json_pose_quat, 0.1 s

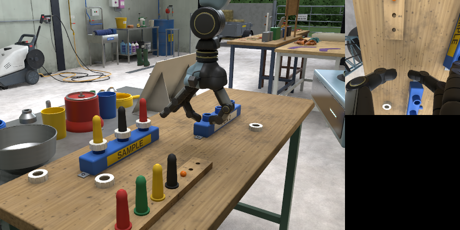R 458 -78 102, 0 -1 -100, 95 -31 0, 24, tips 0 -25 158, 30 123 159, 0 22 160, -30 123 159. Base. Camera 349 837 425, 21 -93 -31, -98 -22 0
{"arm": {"position": [0.458, -0.078, 0.102], "rotation": [0.003, 0.811, 0.585, -0.003], "gripper": 0.024, "thumb": [0.000, -0.025, 0.158], "index": [0.030, 0.123, 0.159], "middle": [0.000, 0.022, 0.160], "ring": [-0.030, 0.123, 0.159]}, "base": [0.000, 0.000, 0.000]}

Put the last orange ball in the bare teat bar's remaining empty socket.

{"arm": {"position": [0.466, -0.023, 0.100], "rotation": [0.001, 0.811, 0.585, -0.001], "index": [0.030, 0.125, 0.157], "ring": [-0.030, 0.125, 0.157]}}
